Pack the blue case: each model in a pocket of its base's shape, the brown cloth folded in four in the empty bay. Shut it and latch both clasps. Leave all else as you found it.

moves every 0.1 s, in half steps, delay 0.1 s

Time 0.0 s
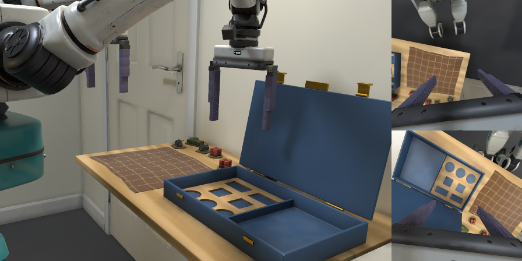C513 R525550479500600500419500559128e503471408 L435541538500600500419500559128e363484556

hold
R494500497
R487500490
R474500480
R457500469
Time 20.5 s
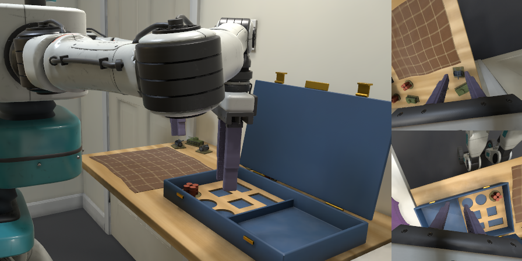C513 R516568430500600500482500598044e497510358 L486584574509597479459523588049e405513591

L500522500
L500510500
L500504500
hold
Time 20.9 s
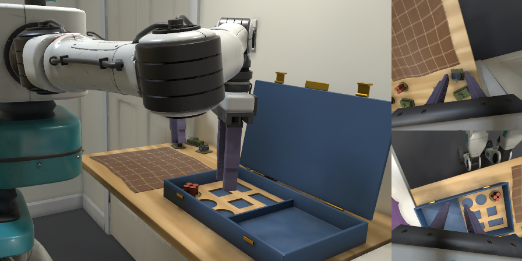C513 R516568430500600500482500598044e497510358 L486588574509597479459523588049e405514591

hold
L500500500500500500460
L500500500500500500460
L500500500500500500460
hold
L500500500500500500467
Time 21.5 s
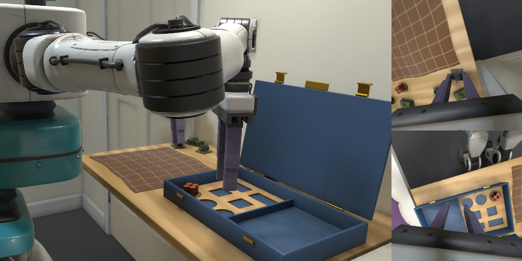C513 R516568430500600500482500598044e497510358 L486588574509597479459523588030e405514591

hold
L500496500
L500484500
L503462494
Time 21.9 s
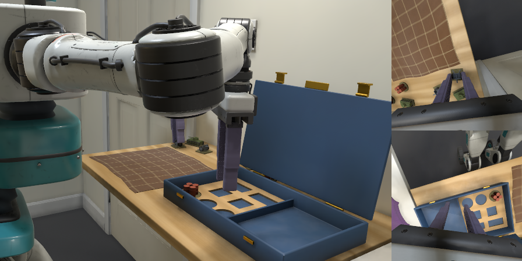C513 R516568430500600500482500598044e497510358 L486587574509597479459523588030e405513591

L504436487e501468499
L510434465500498500500
L520454429
L527476408500496500500
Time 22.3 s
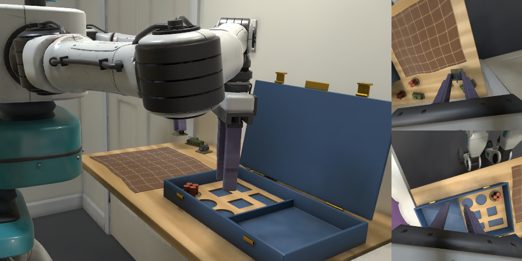C513 R516568430500600500482500598044e497510358 L488575566510597480458522588030e408508590

L529490400
L531496398499496499500
L531500398497494500500e552490473
L529500397497494500500
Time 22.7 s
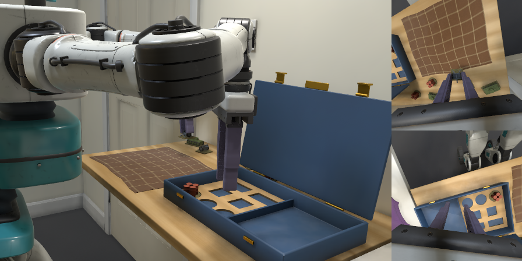C513 R516568430500600500482500598044e497510358 L495573543510597480454522586030e419506585

L529498397499496499500
L529500400500496500500
L529498400500496500500
L531498398499496499500
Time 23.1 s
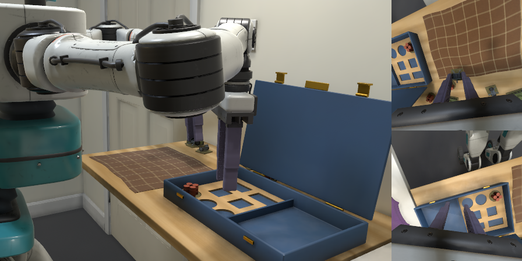C513 R516568430500600500482500598044e497510358 L502573521511598481451522585030e432505576

L531498398499496499500
L529500400499494499500
L528500398e551488432
L529498397500496497500e549490425
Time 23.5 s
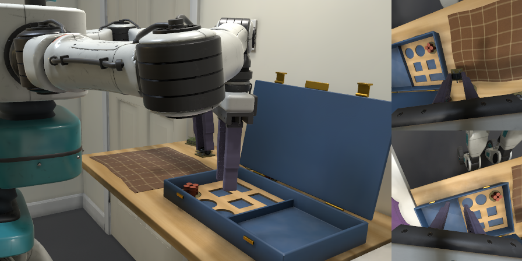C513 R516568430500600500482500598044e497510358 L508573498512597480448523583030e445503561

L531498398501494499500e546500419
L528502404e538504422
L525506415499496499500e531502426
L520512438
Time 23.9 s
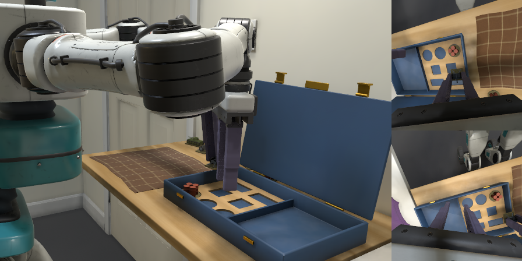C513 R516568430500600500482500598044e497510358 L514574477512598482445522581030e454504543

L510518467
L504518490
L501510499
hold
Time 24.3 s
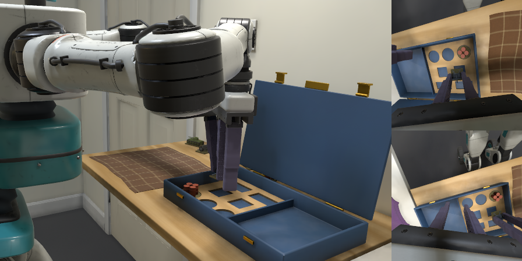C513 R516568430500600500482500598044e497510358 L516577472513597481445523580030e455505539

hold
hold
L499508501
L499518501
L501530501500502500500
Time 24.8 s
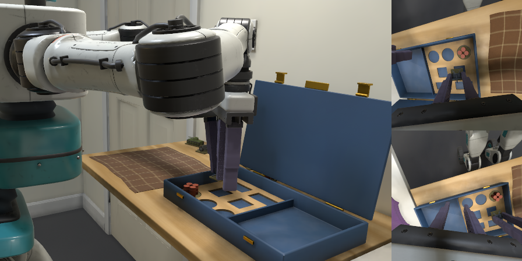C513 R516568430500600500482500598044e497510358 L516578472513597481445523581030e456506539

L501538501501504499500
L500532500
L500522500500502500500
L500514500
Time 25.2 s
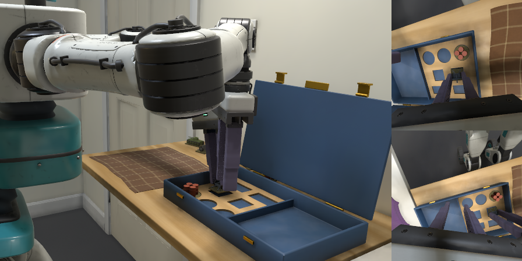C513 R516568430500600500482500598044e497510358 L516585472513597481447523582030e456510539

L500512500
L500508500
hold
hold
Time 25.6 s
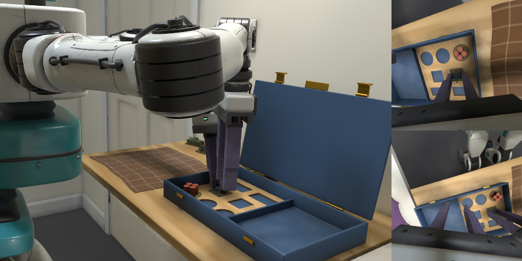C513 R516568430500600500482500598044e497510358 L516586472513597481447523582030e456511539

L500498500
L500492500
L503496500
L503506500499500501500
L501512499
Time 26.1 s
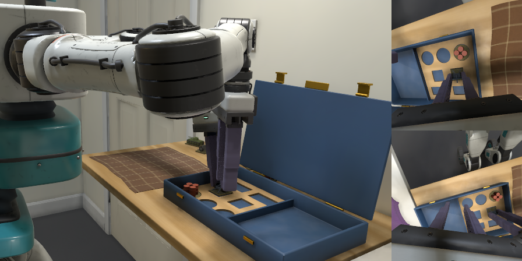C513 R516568430500600500482500598044e497510358 L516586472512597481447523582030e456511539

L500512500
R500500500 L500512500
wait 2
L500504500
L500498500
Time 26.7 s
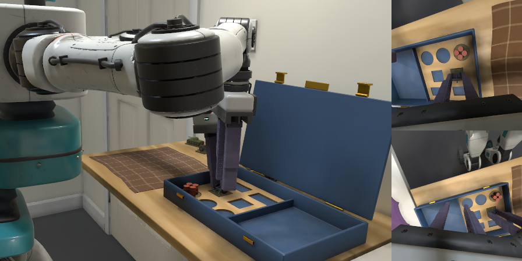C513 R515568430500600500482500598044e497510358 L516586472512597481447523582030e456511538

L501502499500500503500
L501508499
L501514499499500501500
L501518499
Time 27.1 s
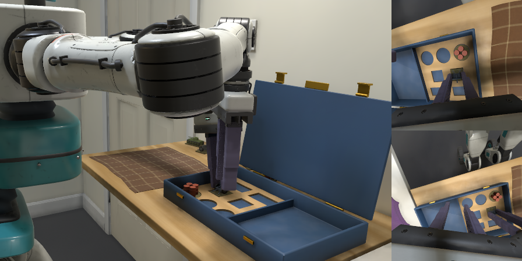C513 R515568430500600500482500598044e497510358 L516586472511598481447522582029e456511537

L501520499
hold
hold
L500520500499502501510
L500520500499502501509
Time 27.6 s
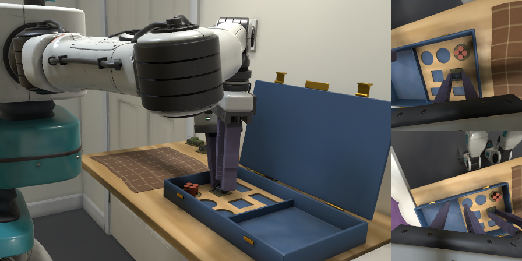C513 R515568430500600500482500598044e497510358 L516586472510598481447522582030e456511537

hold
L501520499499500499500
hold
L501514499
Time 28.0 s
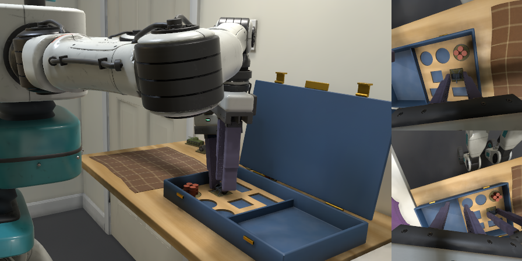C513 R515568430500600500482500598044e497510358 L516587472510598481447521582039e456512537

R503502503 L501508499
R501502510 L501496499
R499502518500502500500 L500474508497496500500
R497502528500504500500 L497448525497488500500
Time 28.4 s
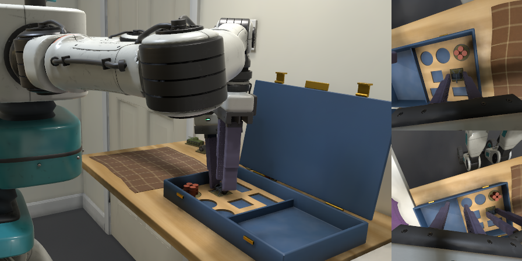C513 R515568432500600500483500599044e498510360 L516585473510598481446522581038e456510538

R494504542500504500500 L494448548496480501500
R496508555501504499500e534492542 L490470566494472503500
R496508564501506499503e538492552 L489488576494466506500
R495506568500508500500e541492564 L489496579494464506500
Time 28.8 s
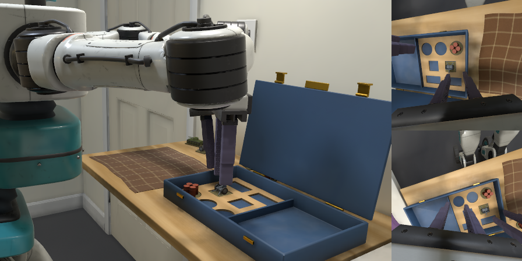C513 R514570444500600500487500599044e506509369 L514577487513597480430523567038e451506551

R495508571500508500500e540496568 L489500576496464504503
R496508572500510500500e536496569 L489500574496464504500
R499508572501512499500 L490500572496466504500
R503506571501514499500 L490502572496466504500
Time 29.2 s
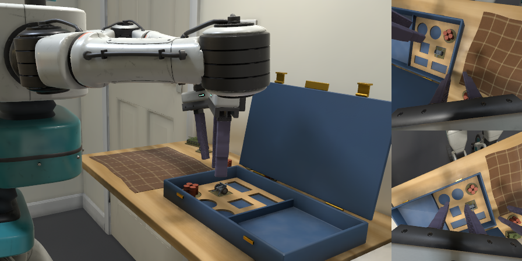C513 R514571460500600499495501600047e514508385 L512577503516597480414523545038e443505564

R503506571501516501500 L490500569496464504500
R506504571503518500500 L490500569496464504500
R509504571501520499500 L490500569496464504500
R509504571501522499500 L490500569496466504500
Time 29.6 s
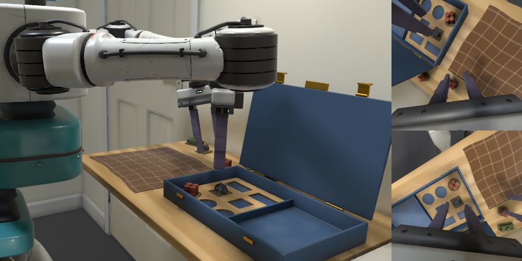C513 R515572476500600500509500600047e518508401 L510577519518597481404522518041e435505573

R509504571501524499500 L490500569496466504500
R511504571501524499500 L490500569496464504500
R511504571500524500500 L490500569496464504500e466492526
R511504571500524500500 L490500569496464504500
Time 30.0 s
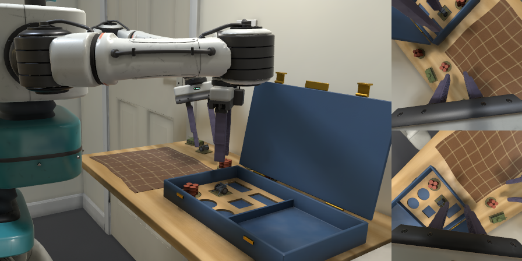C513 R517573491500600499527501596047e519508417 L507577534520596483402519490041e427504580

R510506569501524499500 L490498569494464503503
R510506569501524499500 L490500569496466504500
R511504571501524499500 L489502571496466504500
R513504569501524499500 L489500574496464504500
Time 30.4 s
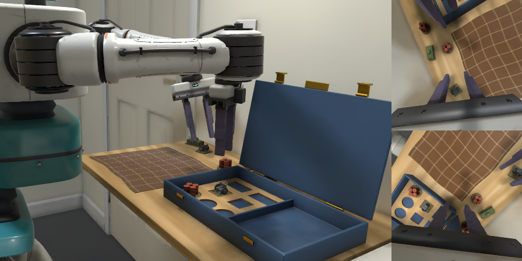C513 R519574507499600499545501589047e517508433 L505577550522596485408515464044e420504584

R511504568501522499500 L489500574496464504500
R511506565501522499500 L489500574496464504500
R509514551503518497500 L489500576496464504500
R506524534503510497500 L487500578496464504500
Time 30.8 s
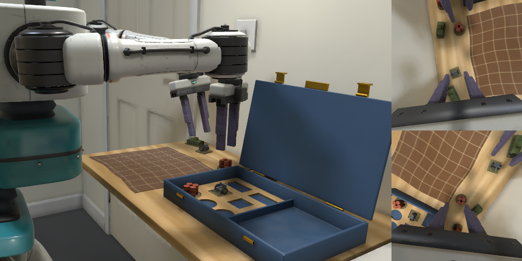C513 R522576521500600499559501581047e512509447 L503577567523597488422511439044e414505588

R504526518501506499500 L489502576497466503500
R501520507 L489506576497468503500e482498507
R501510501 L492514559497476503500
R501504499 L496520530499488501500
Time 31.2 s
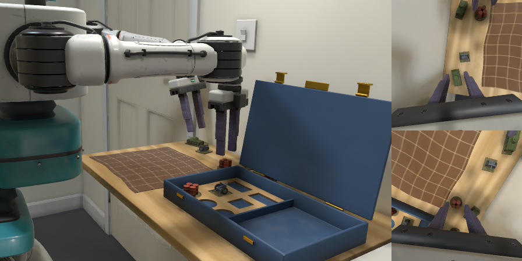C513 R522580523500600500561500579047e511512449 L500578582523597490438507422044e410505589

L499520510500496500500
hold
hold
hold
R500508500 L499508499500498500500
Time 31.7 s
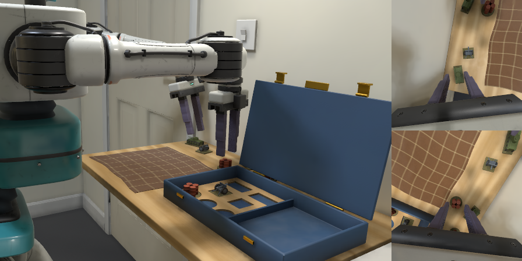C513 R522581523500600500561500579047e511512449 L500581584524597490439507421044e410506589

R499520499501498501500 L500516497
R499534499 L500528497500496500500
R497540497500498500500 L500534497501494499500
R497532500 L499530499
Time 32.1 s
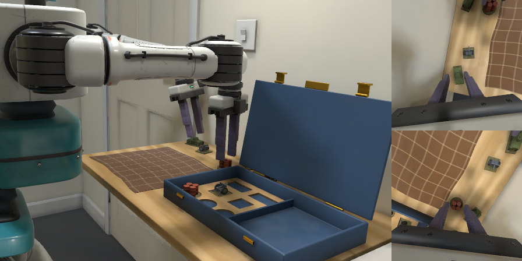C513 R522586523500600500560500580047e511515448 L500585583524597491441507419044e410509590

R500522500 L499518499
R500510500 L499510499
hold
R500500500
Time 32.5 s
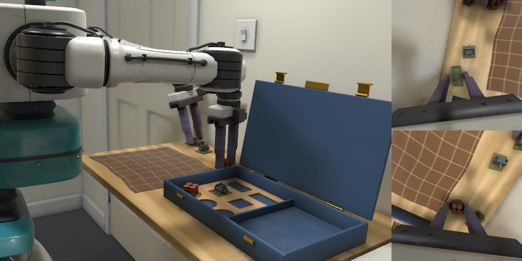C513 R522590523500600500560500580047e511517448 L500589583524597492442508419044e410510590

hold
R500500500500500500460
R500500500500500500460
R500500500500500500460
R500500500500500500463
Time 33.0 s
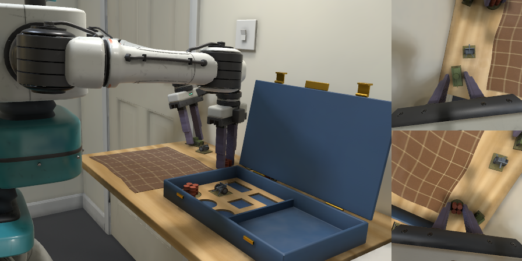C513 R522590523500600500560500580029e511517448 L500589583524597492442508419044e410510590

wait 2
R500498500
R500488500
R500472500
R500448497
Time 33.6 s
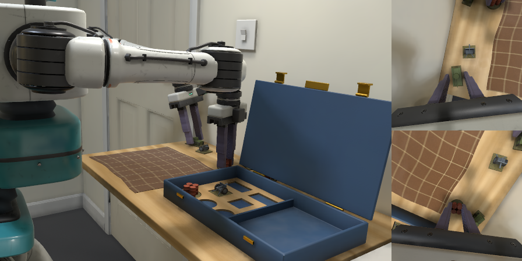C513 R522588523500600500560500580028e511515448 L500589583524597492442508419044e410510590

R499430490501500499500
R493444459504500493500e524460442
R490466425508500489500
R486486407511500486500
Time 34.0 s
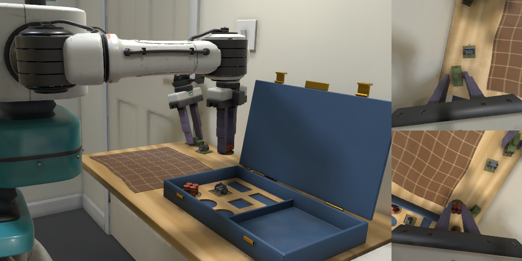C513 R521576517505600504560494580028e516507435 L500589583524597492442508419044e410509590

R483496401510500484500
R483500398508500486500
R486500398507502490500
R488500395503502494500
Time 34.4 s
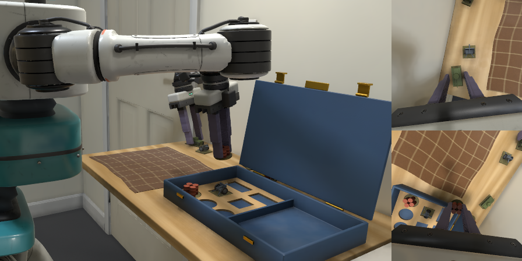C513 R517575495517598512558480579028e519507409 L500589583524597492442508419044e410509590

R493502394
R494502393494500506500
R497502390490500513500
R500502390487500516500
